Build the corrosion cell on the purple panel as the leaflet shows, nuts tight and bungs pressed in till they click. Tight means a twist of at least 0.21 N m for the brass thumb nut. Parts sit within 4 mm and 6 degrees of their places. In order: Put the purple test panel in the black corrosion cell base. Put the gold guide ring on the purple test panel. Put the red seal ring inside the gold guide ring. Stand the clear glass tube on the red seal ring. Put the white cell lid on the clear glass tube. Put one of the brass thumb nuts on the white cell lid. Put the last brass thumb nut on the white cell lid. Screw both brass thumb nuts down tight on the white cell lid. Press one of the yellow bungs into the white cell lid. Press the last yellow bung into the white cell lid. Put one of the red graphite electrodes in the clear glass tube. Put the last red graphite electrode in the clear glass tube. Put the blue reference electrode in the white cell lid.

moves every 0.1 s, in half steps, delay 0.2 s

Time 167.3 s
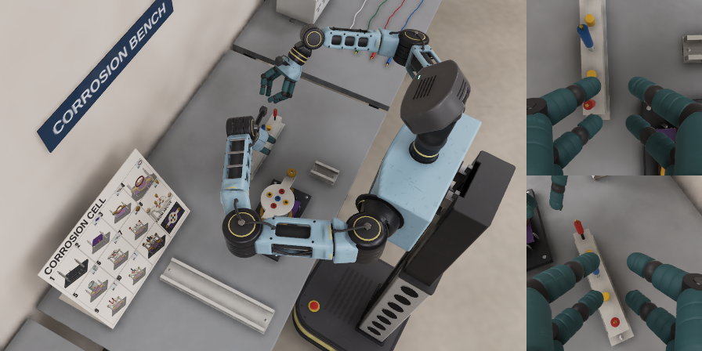C561 R509818499445566450433501575021t519481631i519518630m481518630r481482631e616787520 L502827462524586544588499453021t519519631i519481631m481482631r481518631e493774360

L501556532523482495500
L500538512
hold
L501508498
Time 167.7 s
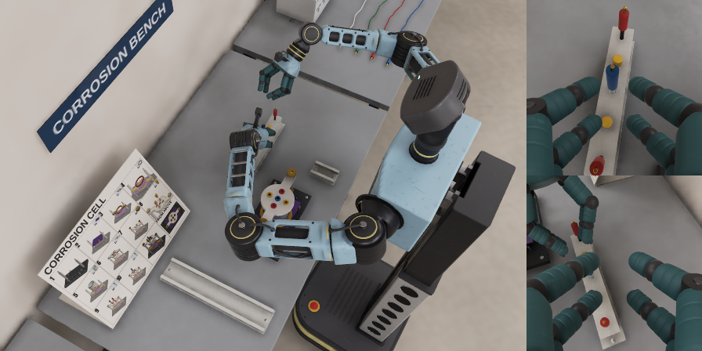C561 R508818501444564447431500573022t519481631i519519631m481519631r481481631e615788519 L502836473522574564595499469022t519519631i519481631m481481631r481519631e495784362

hold
hold
hold
hold
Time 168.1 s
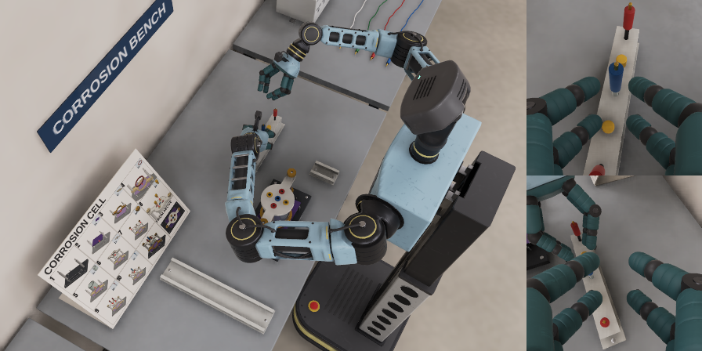C561 R508818501444564447432500573022t519481631i519519631m481519631r481481631e615788519 L502840475520571567596500471022t519519631i519481631m481481631r481519631e495786362

hold
R500498496 L500498496
hold
L500498496
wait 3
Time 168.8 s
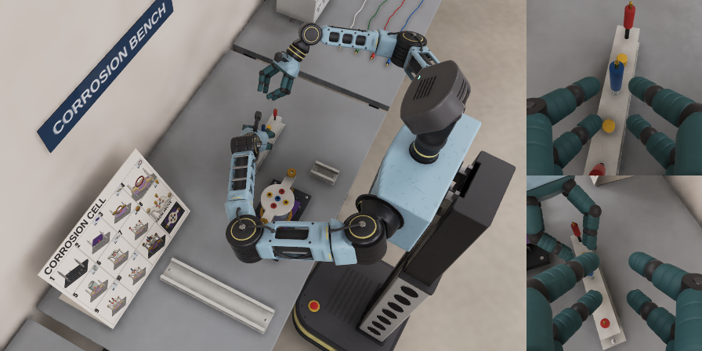C561 R508818501444564447432500573022t519481631i519519631m481519631r481481631e615788519 L502840474520571567596500471022t519519631i519481631m481481631r481519631e495786362

L496510498501498498500
L493522501501496498500
L491534500
L494538499502496501500
L498538499
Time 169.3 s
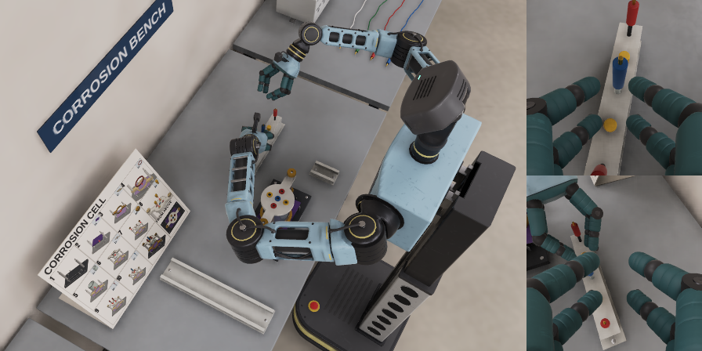C561 R508818501444564447432500573022t519481631i519519631m481519631r481481631e615788519 L501842474520571568596500473022t519519631i519481631m481481631r481519631e495787362

L501534498t500494500i500505500m500505500r500495500
L501524498500500500500
Lt500494500i500505500m500505500r500495500
Lt500494500i500505500m500505500r500495500
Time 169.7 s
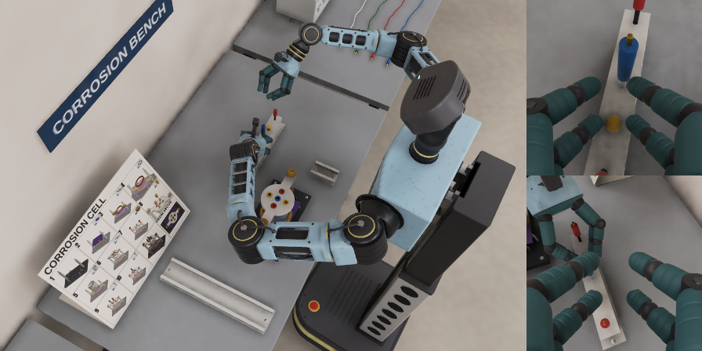C561 R508818501444564447432500573022t519481631i519519631m481519631r481481631e615788519 L500848475519571568596500474017t519516631i519483631m481483631r481517631e497790363

L502500496t500494500i500505500m500505500r500498500
Lt500494500i500505500m500500499r500500499
Lt500494500i500505500m500500499r500500499
Li500505500
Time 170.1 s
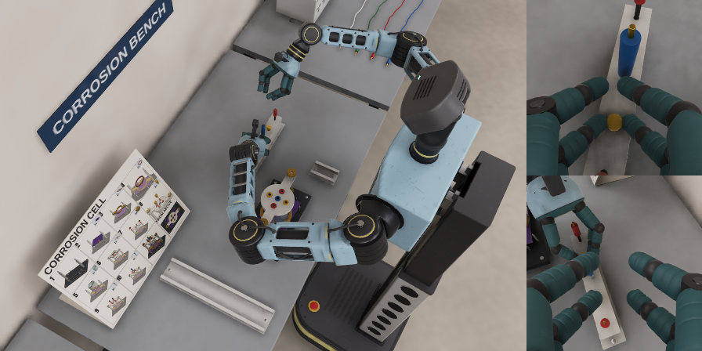C561 R508818501444564447432500573022t519481631i519519631m481519631r481481631e615788519 L500849475519571568596500474004t519509631i519489631m481487632r481514632e497791363

Li500505500
Lt500496498i500505498m500505499r500496499
Lt500488493i500516491m500517493r500483493
Lt500480487i500528481m500529484r500471484
Lt500475482i500536472m500536475r500463475
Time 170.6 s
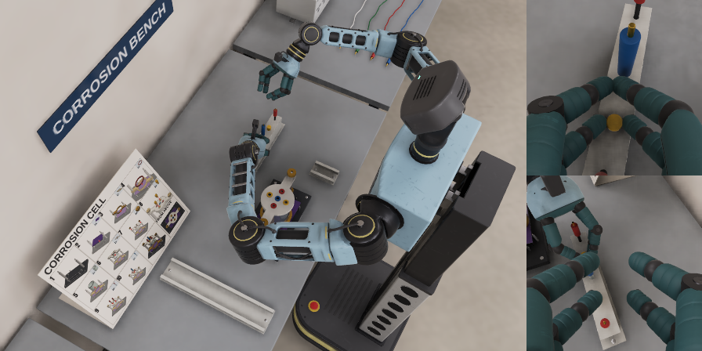C561 R508818501444564447432500573022t519481631i519519631m481519631r481481631e615788519 L500850475519571568596500474000t519505632i519492632m481486631r481515631e497791363

Lt500476484i500535473
Lr500465476
L501486498r500465476e496488503
L501466498
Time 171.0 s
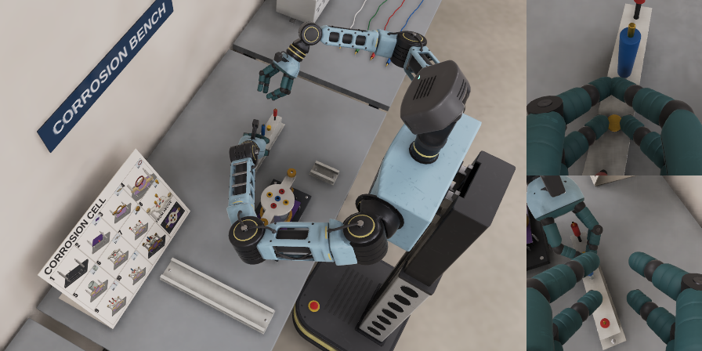C561 R508818501444564447432500573022t519481631i519519631m481519631r481481631e615788519 L500850475519571568596500474000t519502630i519493631m481488630r481512630e497791363

L503438490
L505414478500502500500
L510398453500504500500
L516392422500508500500
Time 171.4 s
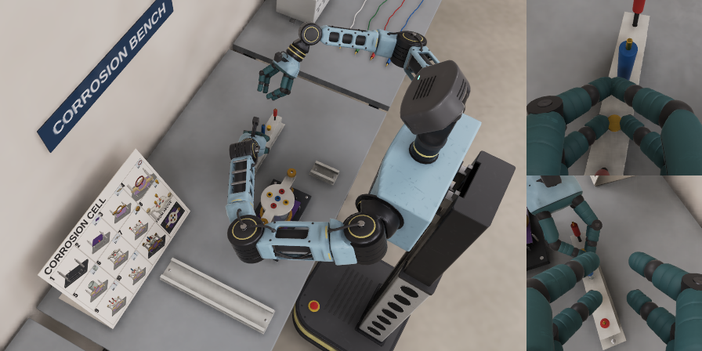C561 R508818501444564447432500573022t519481631i519519631m481519631r481481631e615788519 L500845474519571568596500474000t519502630i519493631m481488630r481512630e496788362

L521402391500512500500
L525422368500516500500
L528444353499518497500
L531462348499518497500
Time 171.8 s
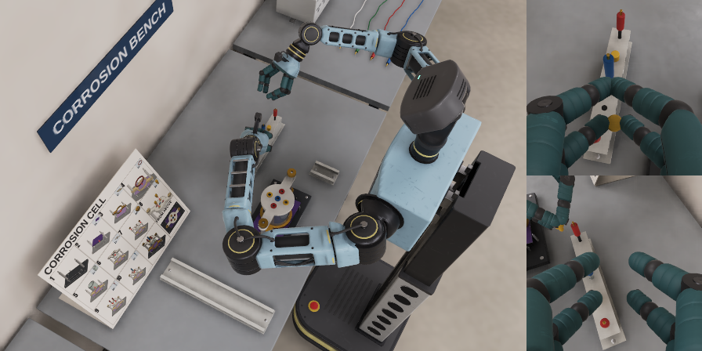C561 R508818501444564447432500573022t519481631i519519631m481519631r481481631e615788519 L502828464520571568596501471000t519502630i519493631m481489630r481512630e493780350

L532480351499518497500
L531496357498518499500
L525510379498516499500
L519520412498512499500
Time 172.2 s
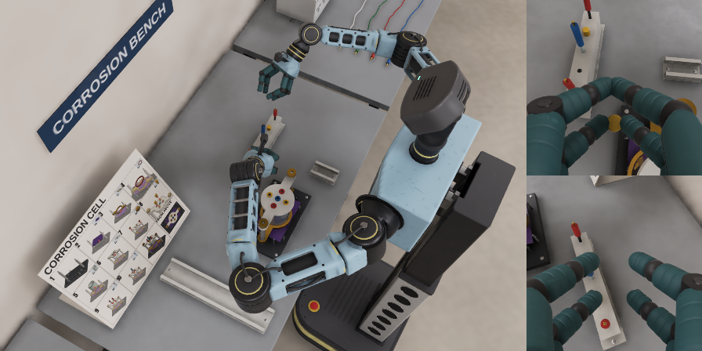C561 R508818501444564447432500573022t519481631i519519631m481519631r481481631e615788519 L507820438526570566593501462000t519502630i519493631m481489630r481512630e499776326

L513522448
L507518474499506497500
L503508490
L502502496498502499500
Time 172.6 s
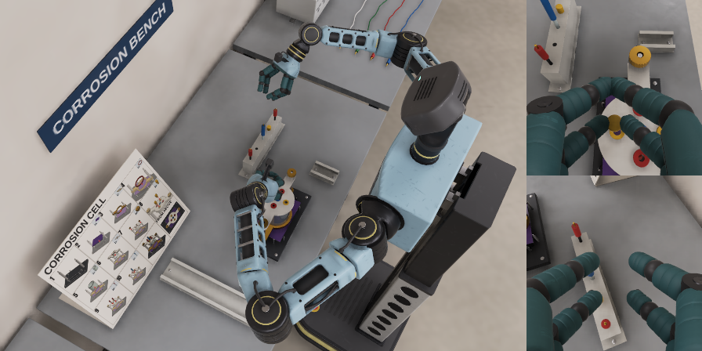C561 R508818501444564447432500573022t519481631i519519631m481519631r481481631e615788519 L511822422531570564590501456000t519502630i519493631m481489630r481512630e508774312

hold
hold
hold
hold
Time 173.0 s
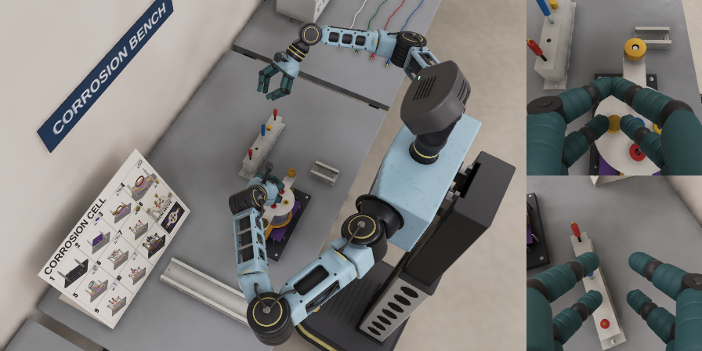C561 R508818501444564447432500573022t519481631i519519631m481519631r481481631e615788519 L511823421532571563589500455000t519502630i519493631m481489630r481512630e508774311

hold
hold
L502500501
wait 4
L501502498
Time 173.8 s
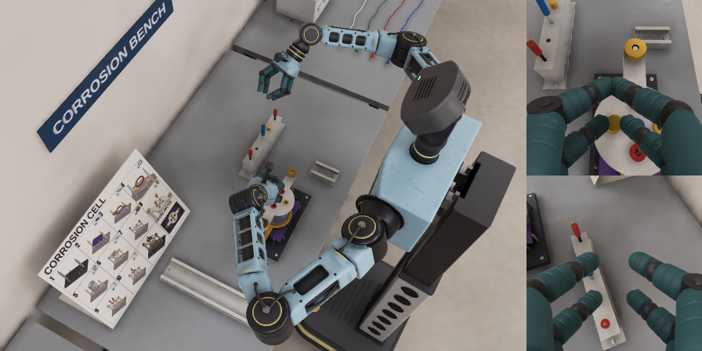C561 R508818501444564447432500573022t519481631i519519631m481519631r481481631e615788519 L511824421532571563589500455000t519502630i519493631m481489630r481512630e508774312

L500506500
L500510500
L500512500
L500512500
L501512498
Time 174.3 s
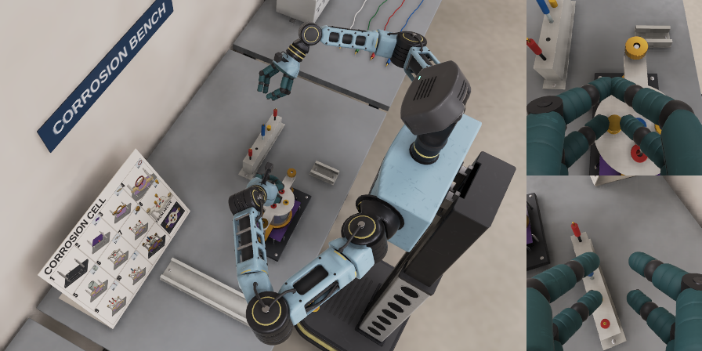C561 R508818501444564447432500573022t519481631i519519631m481519631r481481631e615788519 L510825421532571563589500455000t519502630i519493631m481489630r481512630e508774312

L501512498
L501512498
L503512499m500535476
L502514501
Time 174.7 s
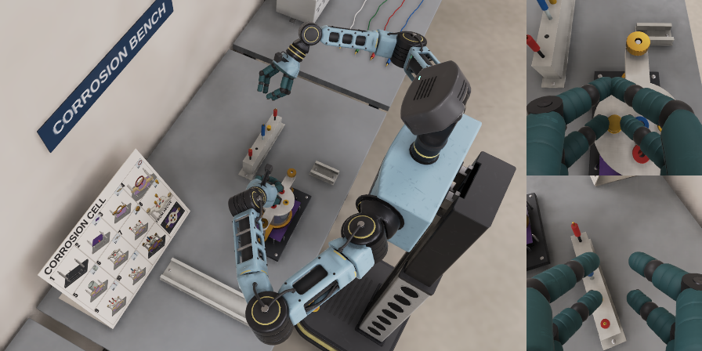C561 R508818501444564447432500573022t519481631i519519631m481519631r481481631e615788519 L510827421532571563589500455000t519502630i519493631m481489630r481512630e507775312

L503514499
L503516499
hold
hold
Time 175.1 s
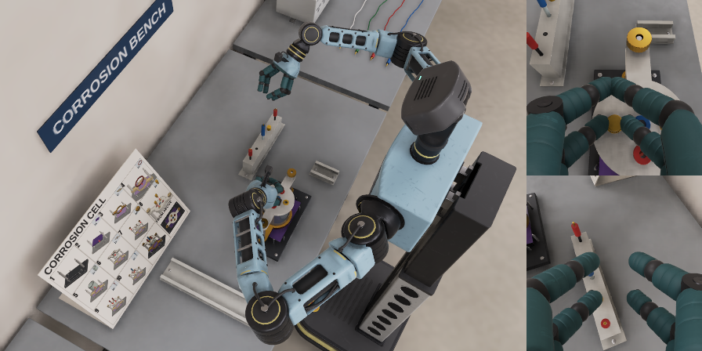C561 R508818501444564447432500573022t519481631i519519631m481519631r481481631e615788519 L510829421532571563589500455000t519502630i519493631m481489630r481512630e507775312

L501500498
hold
hold
hold
hold
